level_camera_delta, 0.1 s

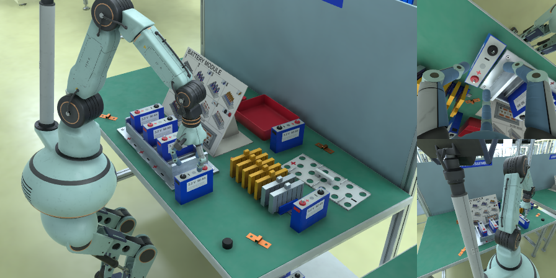R -53 1012 1368, 0 100 0, -56 0 83, 69, tips 0 -43 147, 37 21 146, -37 21 146. Base. Camera 1153, 0 56 83, 100 0 0

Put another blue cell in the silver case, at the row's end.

R499509500500500500501t500499500i500500500m500500500
